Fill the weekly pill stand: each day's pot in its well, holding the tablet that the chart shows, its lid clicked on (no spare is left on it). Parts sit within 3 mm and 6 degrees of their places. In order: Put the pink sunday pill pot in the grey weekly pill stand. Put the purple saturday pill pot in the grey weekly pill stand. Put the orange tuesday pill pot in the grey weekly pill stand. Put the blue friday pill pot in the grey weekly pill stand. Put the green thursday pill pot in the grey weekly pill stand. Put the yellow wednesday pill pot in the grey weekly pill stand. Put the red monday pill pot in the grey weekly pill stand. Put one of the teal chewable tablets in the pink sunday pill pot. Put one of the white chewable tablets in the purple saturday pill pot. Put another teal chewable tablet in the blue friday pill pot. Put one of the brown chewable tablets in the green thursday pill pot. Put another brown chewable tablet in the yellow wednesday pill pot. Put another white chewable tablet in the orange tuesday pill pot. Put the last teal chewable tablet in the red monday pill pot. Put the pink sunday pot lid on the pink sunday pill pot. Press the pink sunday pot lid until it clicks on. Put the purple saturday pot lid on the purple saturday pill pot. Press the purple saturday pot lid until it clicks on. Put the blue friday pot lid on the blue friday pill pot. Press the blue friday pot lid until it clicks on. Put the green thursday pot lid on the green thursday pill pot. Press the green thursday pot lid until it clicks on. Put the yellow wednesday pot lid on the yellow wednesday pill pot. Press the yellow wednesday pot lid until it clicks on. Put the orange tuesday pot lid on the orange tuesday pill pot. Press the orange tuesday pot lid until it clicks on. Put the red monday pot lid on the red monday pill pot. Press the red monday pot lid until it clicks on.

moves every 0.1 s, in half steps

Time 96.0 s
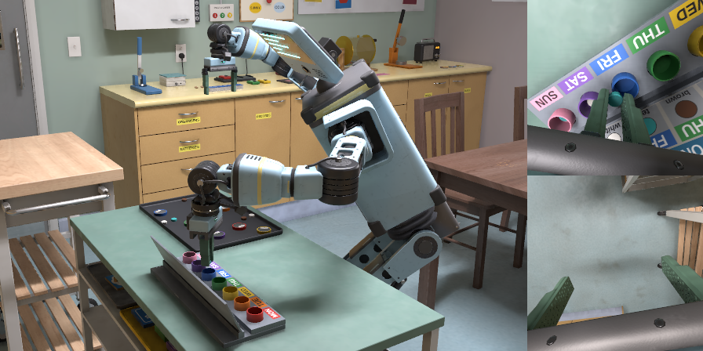C517 R462597823500600499420499441110e525572855 L469663591500600500476500403017e546608587

L507508475
L503504493
hold
hold
L500508500
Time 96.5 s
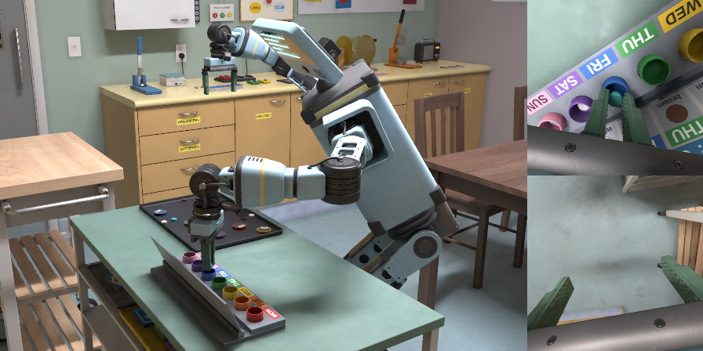C517 R462597823500600500420500441110e525572855 L470664589500600500476500403017e547608586

L500516500
L500514500
hold
hold
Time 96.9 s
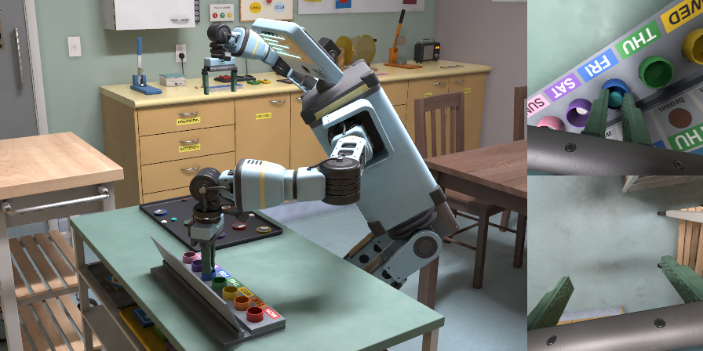C517 R462597823500600500420500441110e525572855 L470666589500600500476500403017e547608586

hold
L500500500500500500523
hold
hold
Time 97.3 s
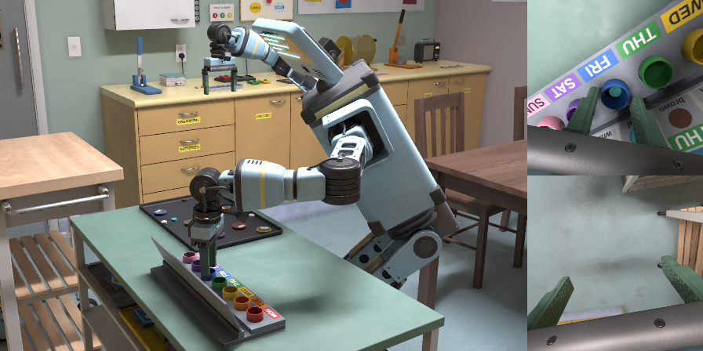C517 R462597823500600500420500441110e525572855 L470666589500600500476500403040e547608586

hold
hold
hold
L503492515504500499500
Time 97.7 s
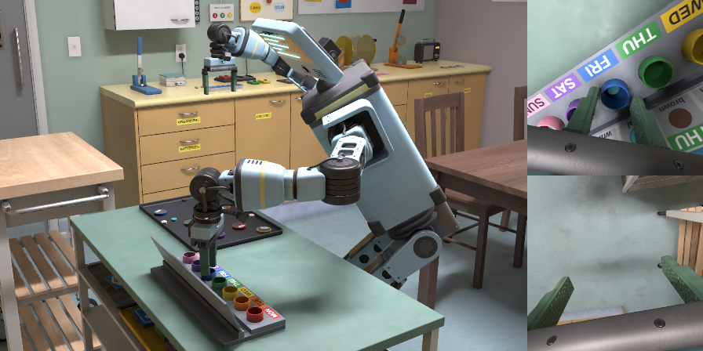C517 R462597823500600500420500441110e525572855 L470666590500600501476501403040e547608586

L506486530508500497500
L509490533506500498500
L506502525
L505514514
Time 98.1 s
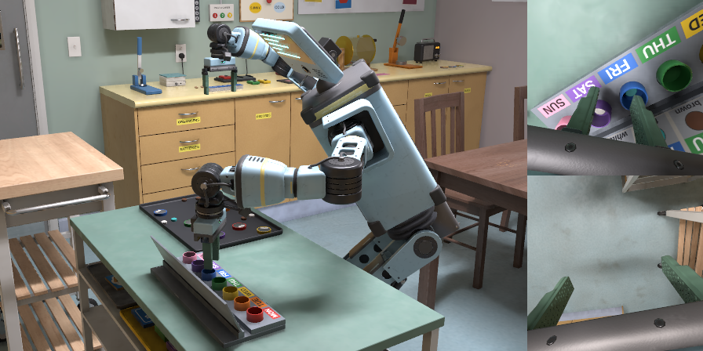C517 R462597823500600500420500441110e525572855 L471665596501600504476504403040e547608586

L501520504
L500526500
L500528500
L500520500
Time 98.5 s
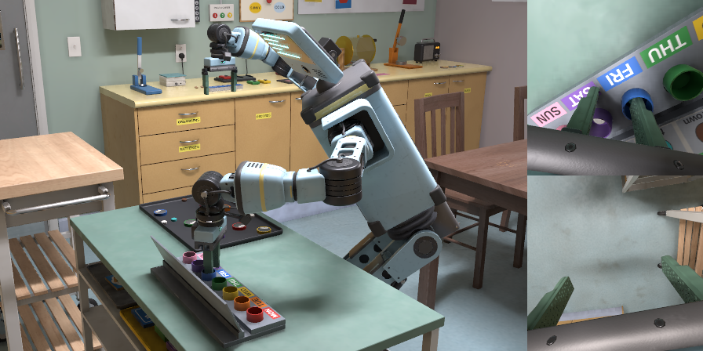C517 R462597823500600500420500441110e525572855 L471671596501600504476504403040e547608586

L500508500
L499502498
L498502497
L495502496
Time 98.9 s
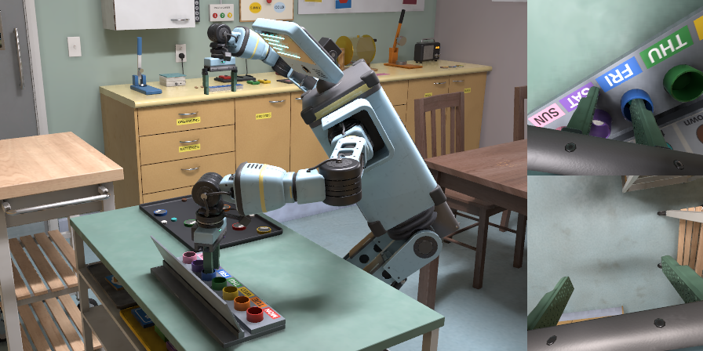C517 R462597823500600499420499441110e525572855 L471671595501600504476504403040e547609586

L494502495
hold
L499500498
L500494500
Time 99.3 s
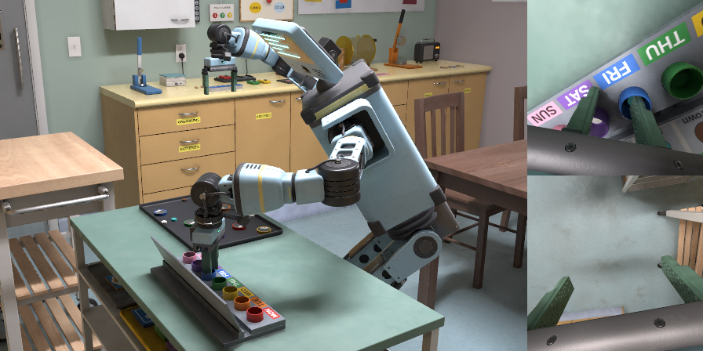C517 R462597823500600500420500441110e525572855 L470671595501600504476504403040e546609587

L500482500
L503458500496500501500
L503440500492500503500
L503456500494500502500
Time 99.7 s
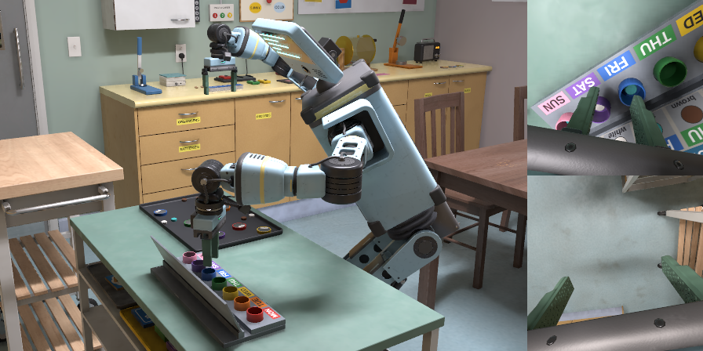C517 R462597823500600500420500441110e525572855 L471662595500600500476500403040e547608586

L501484502
hold
hold
L502492513
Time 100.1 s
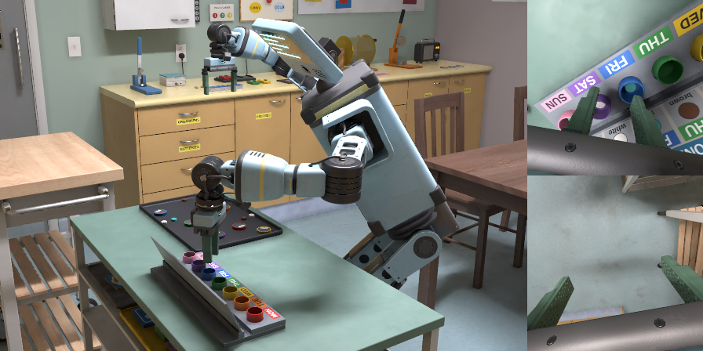C517 R461597823500600500420500441110e525572855 L471661595500600500476500403040e547607586

L506486530
L510486559500496500500
L512492582500494500496
L514496600500492500500
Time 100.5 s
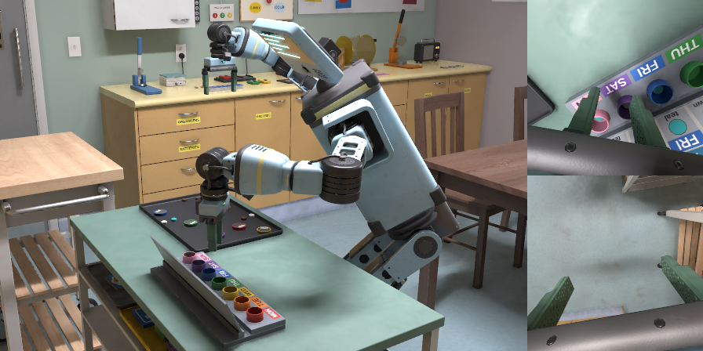C517 R462597823500600500420500441110e525572855 L473658609500600500479500402036e547607586

L517498603500490500500e482502503
L517500603500488500500e476504505
L517500603503488500500e464506511
L518502605502488499500
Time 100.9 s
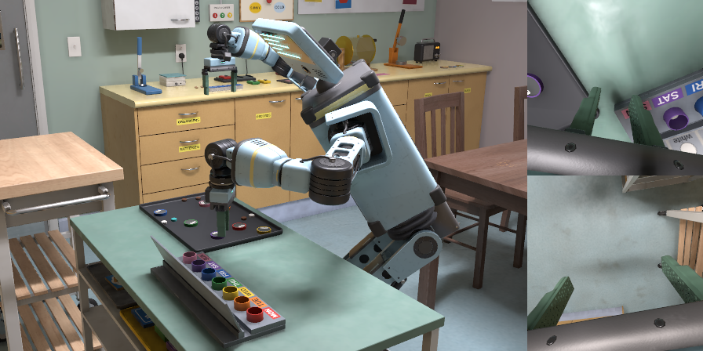C517 R462597823500600500420500441110e525572855 L477658632500600500488500401036e541609588

L517502603502486499500
L516504606502486499500
L516504606502486499500
L518504605500486500500
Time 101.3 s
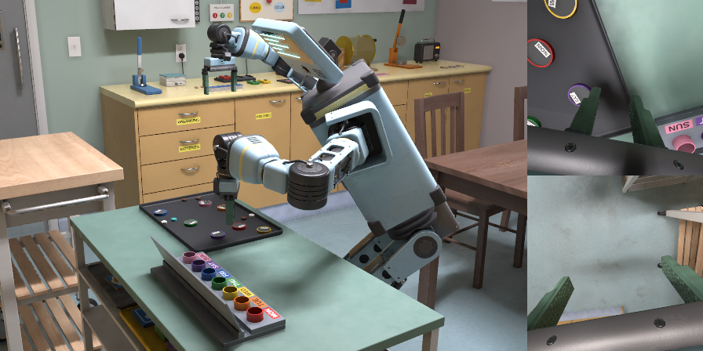C517 R462597823500600500420500441110e525572855 L480659654500600500498500400036e529613593

L517506603500486500500e428516541
L517506603502488499500e425518550
L518506605503488500500e425524560
L518510605501488502500e425524567
